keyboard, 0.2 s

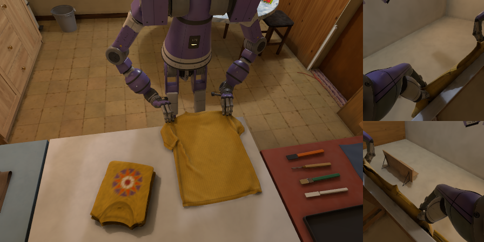R -9 869 687, 36 37 -86, 32 -91 -26, 0, tips 17 40 125, 23 53 126, 4 49 125, -13 50 122. L 279 869 741, -2 37 -93, 19 91 36, 0, tips 17 -41 125, 23 -54 126, 4 -49 125, -13 -50 122. Base. Camera 1695, 4 79 62, 100 -5 0

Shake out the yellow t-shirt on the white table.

R> z30 thumb -2 -28 5 index 1 22 2 middle -1 17 1 ring -1 13 -1 L> z29 thumb -2 27 4 index 1 -21 2 middle -1 -16 1 ring 0 -11 -1
